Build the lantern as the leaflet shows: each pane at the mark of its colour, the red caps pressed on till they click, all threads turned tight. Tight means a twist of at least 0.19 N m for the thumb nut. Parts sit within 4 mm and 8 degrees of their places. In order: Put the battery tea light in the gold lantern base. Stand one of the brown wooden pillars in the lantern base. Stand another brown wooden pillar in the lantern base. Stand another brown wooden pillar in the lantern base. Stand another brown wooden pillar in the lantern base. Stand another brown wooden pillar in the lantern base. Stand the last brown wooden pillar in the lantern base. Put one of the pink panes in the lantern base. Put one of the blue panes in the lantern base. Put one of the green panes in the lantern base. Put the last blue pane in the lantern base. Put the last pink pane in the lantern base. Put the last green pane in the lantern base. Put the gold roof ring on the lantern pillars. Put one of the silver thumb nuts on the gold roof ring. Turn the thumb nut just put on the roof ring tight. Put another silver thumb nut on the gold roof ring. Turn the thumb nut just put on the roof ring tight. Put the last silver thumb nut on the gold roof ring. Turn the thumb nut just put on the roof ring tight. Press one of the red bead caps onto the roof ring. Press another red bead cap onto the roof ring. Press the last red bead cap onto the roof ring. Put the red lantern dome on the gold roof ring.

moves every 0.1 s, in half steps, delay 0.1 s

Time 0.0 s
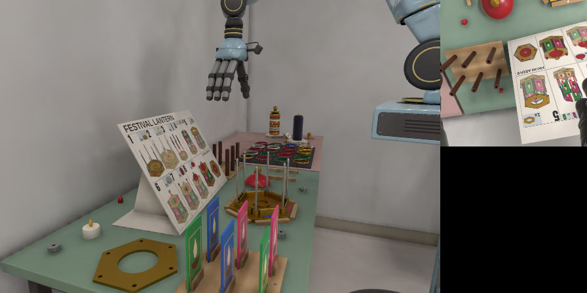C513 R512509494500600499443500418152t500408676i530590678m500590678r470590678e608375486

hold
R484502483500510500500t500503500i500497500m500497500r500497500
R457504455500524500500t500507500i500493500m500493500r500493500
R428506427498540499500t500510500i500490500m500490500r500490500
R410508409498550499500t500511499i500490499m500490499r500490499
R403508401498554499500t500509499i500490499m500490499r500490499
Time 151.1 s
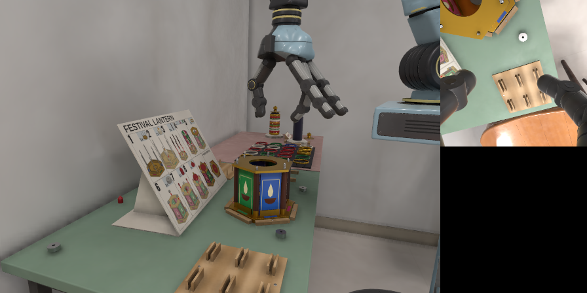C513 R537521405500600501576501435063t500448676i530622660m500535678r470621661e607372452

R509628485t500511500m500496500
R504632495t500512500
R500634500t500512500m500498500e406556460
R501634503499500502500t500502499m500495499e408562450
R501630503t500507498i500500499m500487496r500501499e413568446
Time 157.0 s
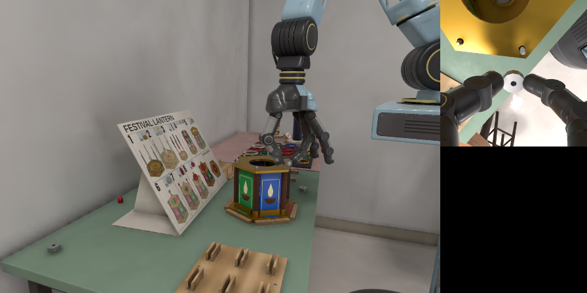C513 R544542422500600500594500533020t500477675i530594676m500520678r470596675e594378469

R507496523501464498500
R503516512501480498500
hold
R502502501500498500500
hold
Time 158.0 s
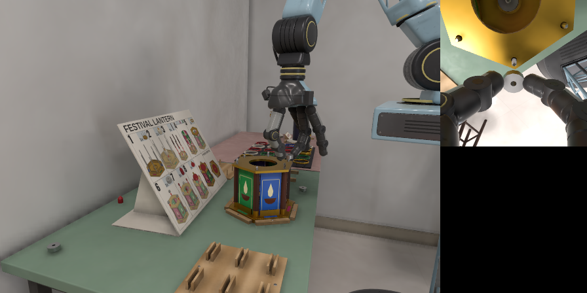C513 R545543426500600500587500549020t500477675i530594676m500520678r470594677e593379473

R496506509
R496508509
R494508508
R496508509e490508513
R497508505e489508515
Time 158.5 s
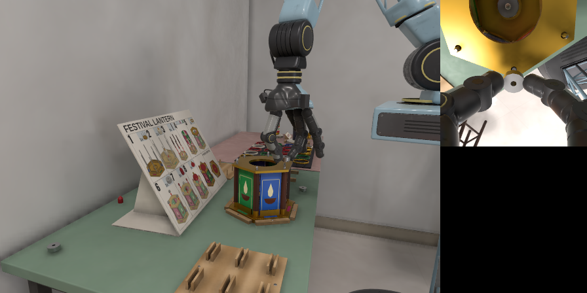C513 R544545428500600500587499549020t500477675i530594676m500520678r470594677e591381475

R500510504e488508512
R500512500e489508506
R501512498
R500498500
hold
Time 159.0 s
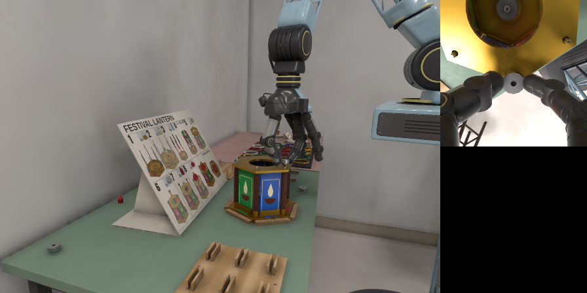C513 R544547428501600500587499549020t500477675i530594676m500520678r470594677e589382476

hold
hold
hold
hold
R501500498
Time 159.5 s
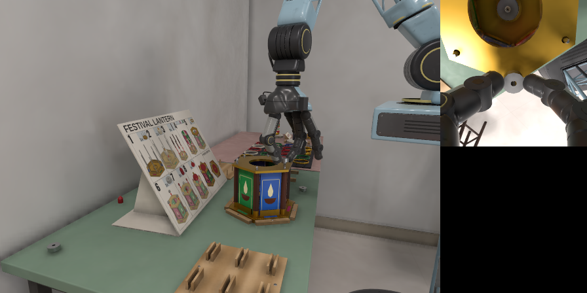C513 R544546429500600500587500549020t500477675i530594676m500520678r470594677e590382477

R501506498
R500510500
R500498500
hold
R500494500
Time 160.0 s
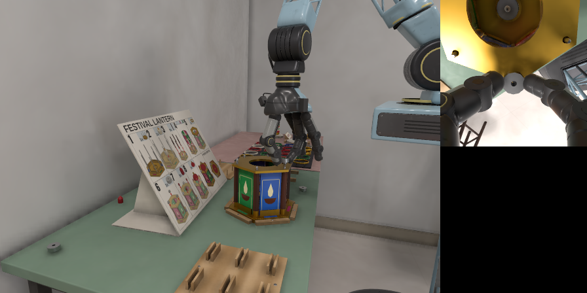C513 R544546428500600500587500549020t500477675i530594676m500520678r470594677e590382476

hold
hold
hold
R503494499
R501490498
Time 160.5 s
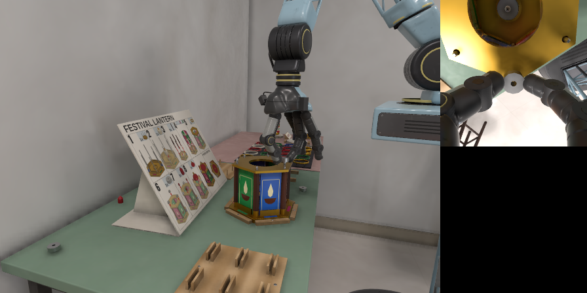C513 R544546428500600500587500549020t500477675i530594676m500520678r470594677e590382477

hold
R500496500
hold
hold
R502500501
R500504500
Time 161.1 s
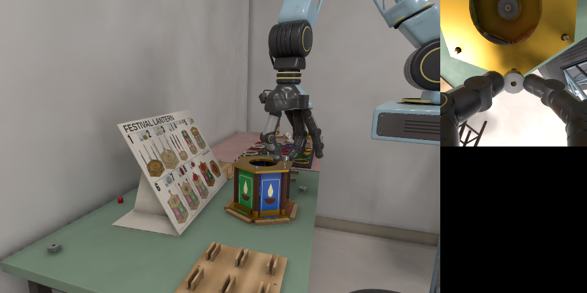C513 R544545428500600500587500549020t500477675i530594676m500520678r470594677e591381477

R500508500
R500512500
R502512501
R502512501
R500512500
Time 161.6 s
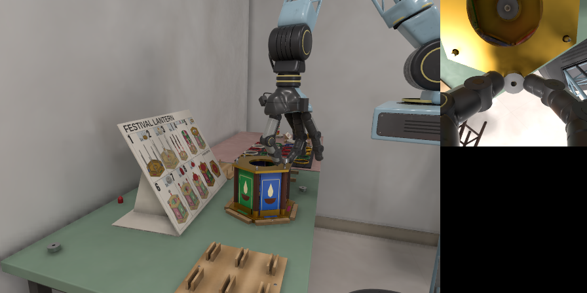C513 R544547428500600500587500549020t500477675i530594676m500520678r470594677e589383476

hold
R500502500
hold
hold
R500500500500542500500
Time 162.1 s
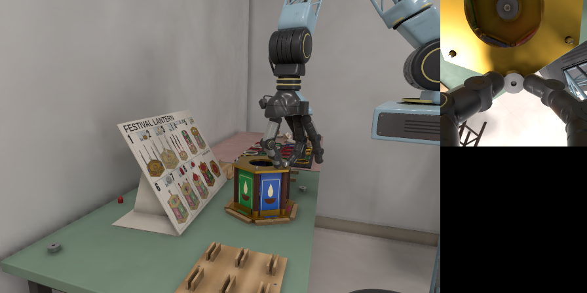C513 R544548428500600500587500549020t500478675i530594676m500520678r470594677e588383476

R500500500500584500500
R500498500499608502500
R500498500499608502500
R500498500500608500500
R500500500500608500500t500505499m500488496
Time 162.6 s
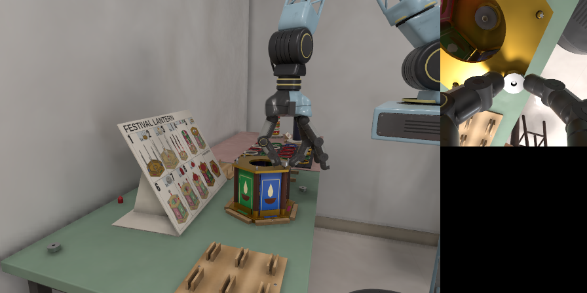C513 R544548428500600500597500476020t500478675i530594676m500520678r470594677e591380466

R497500501502608501500e513490449
R500498500502608501500
R500498500500608500500
R499500502500608500500
R499498502500606500500
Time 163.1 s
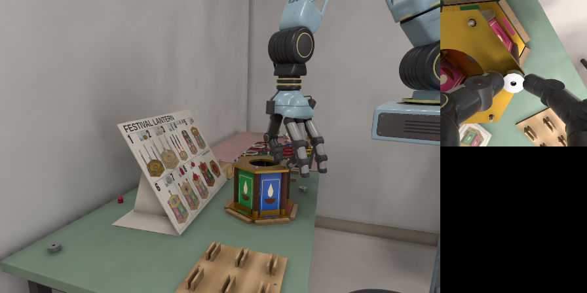C513 R544549428500600500535500406020t500477676i530594676m500520678r470594677e594378455

R500498500500606500500e512494455
R499500502500608500500
R500500500502608501500
R500500500502606501500
R500498500502606501500
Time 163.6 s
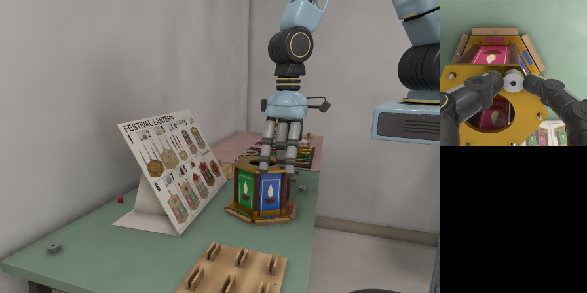C513 R544549428500600500444501417020t500477676i530594676m500520678r470594677e596377444

R500498500500606500500
R500500500499606502500
R502500501499608502500
R502500501500608500500
R500500500500606500500
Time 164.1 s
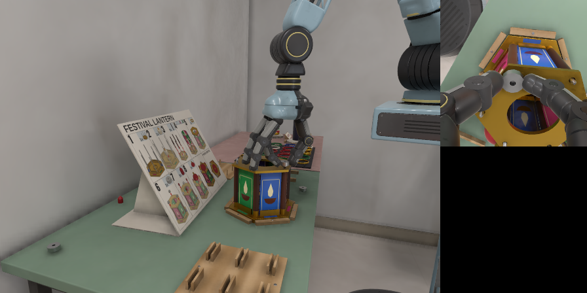C513 R544548428500600500400500498020t500477676i530594676m500519678r470594677e599377435

R500500500502606501500e511506452
R500500500502608501500
R500498500500608500500
R500500500499608502500
R502500501501606503500
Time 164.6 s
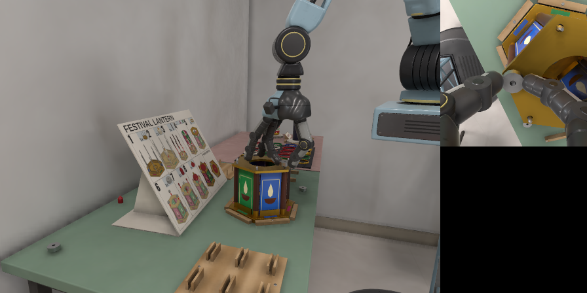C513 R544548428501600500441500581019t500477676i530594676m500519678r470594677e601379425

R501500498502606501500e512512446
R500500500500606500500
R500500500500608500500
R502500501500608500500
R500500500502608501500
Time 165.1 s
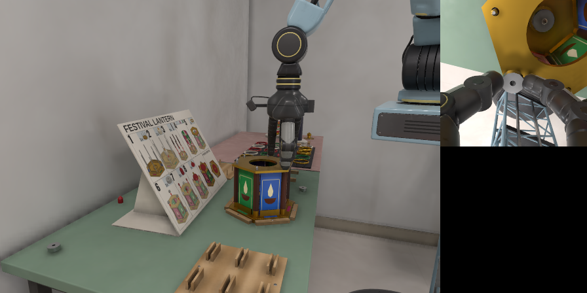C513 R544548428501600500532500595020t500477676i530594676m500519678r470594677e604382412

R500500500502608501500e513520440
R500500500501606503500
R500500500499606502500
R499500502500606500500
R500500500500600500500e512532437
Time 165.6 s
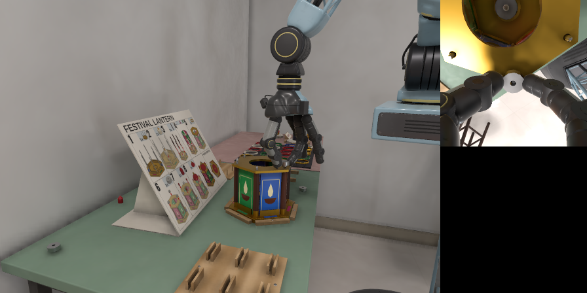C513 R544548428500600500596500529020t500477676i530594676m500519678r470594677e607387398

R498500499502566501500
hold
R499500502500504500500t500507497m500490496
hold
hold
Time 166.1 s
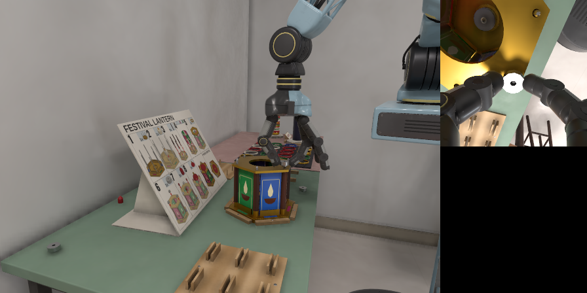C513 R544548428500600500599500490019t500477676i530594676m500520678r470594677e609390392

Rt500503499m500494498
R499500502500490500500t500500501m500499500
R499500502500454500500t500499500m500500501
R499500502500418500500t500499500m500501500
R501498503498398499500t500499500
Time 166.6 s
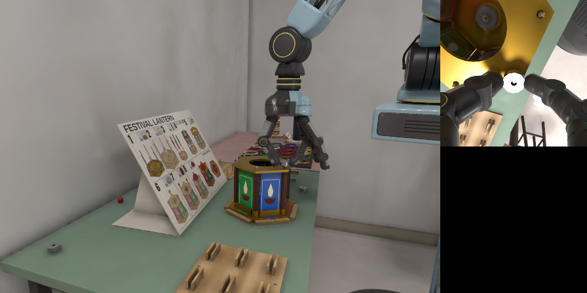C513 R544549428500600501599500510022t500476676i530594676m500522679r470594677e607388397

R502498501498394499500t500498500m500500499
R500498500500394500500t500496500i500504498m500503499r500504498
R501500498500394500500t500496500
R501500498500394500500i500508496r500508496e491486547
R500500500500394500500i500514493r500516491
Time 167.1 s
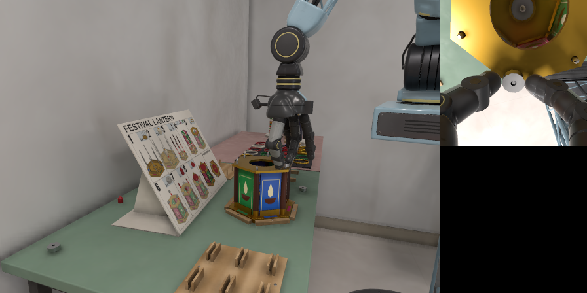C513 R544549428500600500550500586029t500473676i530597674m500525677r470597675e604382412

R500498500500394500500i500520488m500501501r500518489
R499498502500394500500r500516489
R501500503501394498500i500512491r500513490
R500500500501394498500i500509493r500509493
R501498498498394499500r500506495
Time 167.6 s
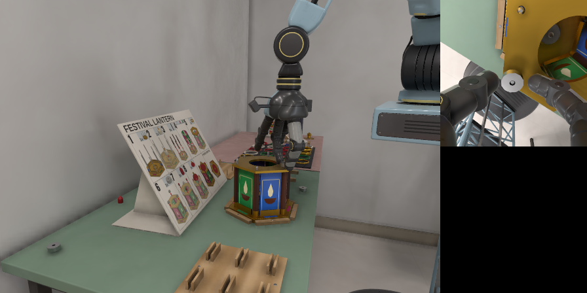C513 R544549428500600501459499591031t500472676i530619661m500526678r470620661e602379423

R502498501498396499500i500504497
R501500503498396499500
R500500500500394500500r500503497
R500500500500394500500e491496533
R502500501501394498500
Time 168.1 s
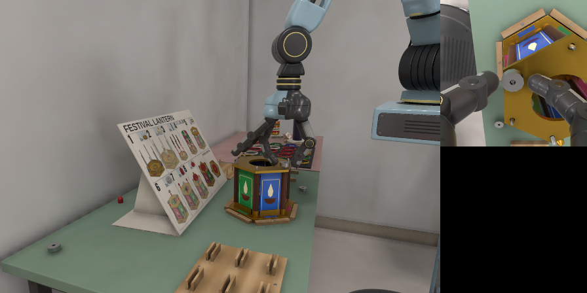C513 R544548428500600500402500520031t500472676i530625657m500526678r470622659e599377434

R500500500501396498500
R499500502501396498500
R499500502498394499500
R502500501498394499500
R500500500500396500500
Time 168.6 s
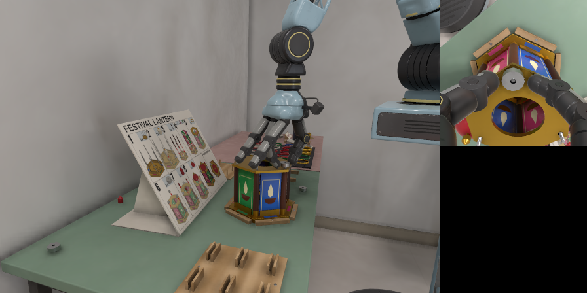C513 R544548428500600500426500433031t500472676i530625657m500526678r470622659e596377444

R500500500500396500500
R500500500501394498500
R499500502501394498500e490504535
R500500500500394500500
R500500500498396499500
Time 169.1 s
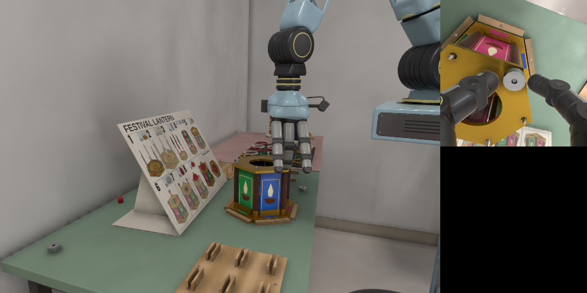C513 R544548428500600501511501401031t500472676i530625657m500526678r470622659e594378453

R501500503498396499500
R499500502500394500500
R501500498500394500500e490506535
R501500498501394498500
R499500502501396498500
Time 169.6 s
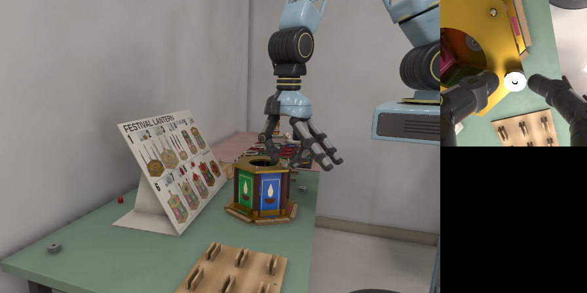C513 R544548428500600500587500450031t500472676i530625657m500526678r470622659e591379463

R499500502500402500500
R502500501500436500500
hold
hold
hold
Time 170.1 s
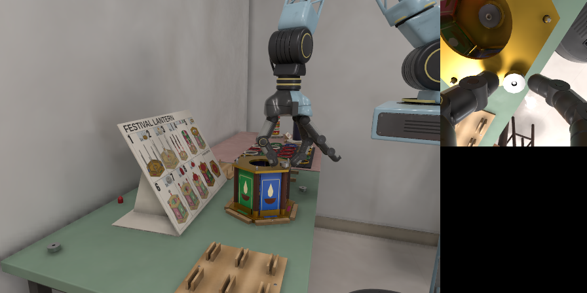C513 R544548428500600501600500505031t500472676i530625657m500526678r470622659e589381469

hold
R500498500498502499500t500504500m500496500r500502498
R500498500498504499500t500505500m500494500
R501498503500506500500t500505500
R500498500500512500500t500505500m500495500
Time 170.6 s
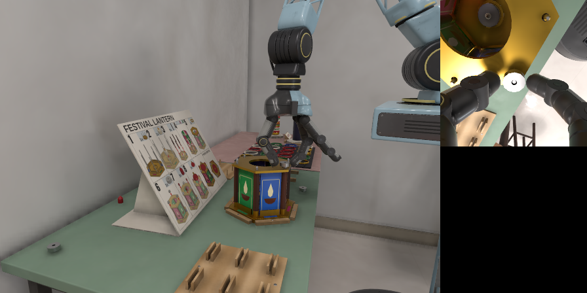C513 R544548428501600500600499503025t500475676i530625657m500523678r470622660e590381470

R500498500500546500500t500502499i500499501m500496498
R499500502499582502500t500504498i500496504m500492497r500500499
R500500500501602503500t500506497i500493506m500488495r500495504
R501498498500606500500i500492507r500493506
R498498499500606500500t500506498i500490508m500487495r500493505
